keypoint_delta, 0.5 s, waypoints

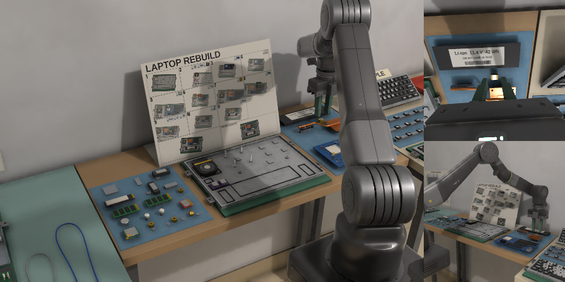R 358 792 1469, 0 100 0, 87 0 50, 30. Base. Camera 835, 0 52 85, 100 1 0

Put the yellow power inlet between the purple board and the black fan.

R499522500500501503504501497 B500500500
